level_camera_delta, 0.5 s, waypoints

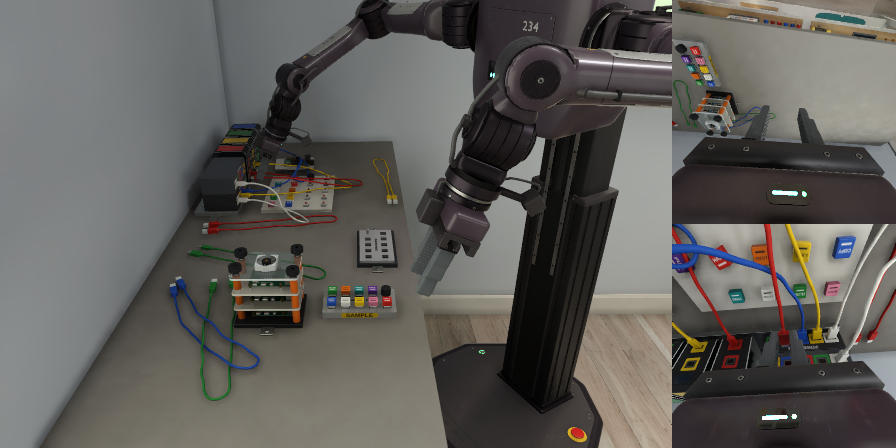R -229 565 1376, -40 91 0, -2 0 -100, 15. L 105 392 584, -38 93 0, 0 -1 -100, 40. Base. Camera 640, -1 47 88, 100 3 0

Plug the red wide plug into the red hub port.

R489531496500502501485 L501500500500500500500 B500500500
